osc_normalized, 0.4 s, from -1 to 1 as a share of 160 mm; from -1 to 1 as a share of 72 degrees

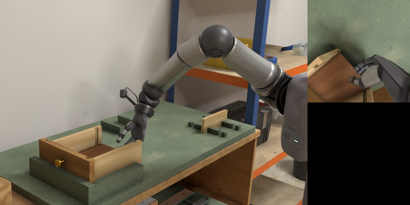R 526 -291 84, 81 47 -35, -30 -18 -94, 20, tips 12 23 105, 18 56 106, 3 56 105, -10 56 102. Base. Camera 884 922 612, -34 -89 -30, -94 34 4

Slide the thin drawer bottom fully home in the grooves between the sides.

[0.017, 0.012, 0.000, 0.000, 0.000, 0.000, 0.51, 0.000, 0.000, 0.000, -0.001, -0.008, 0.000, 0.000, 0.000, 0.000, 0.000, 0.000, 0.000, 0.000, 0.000, 0.000]
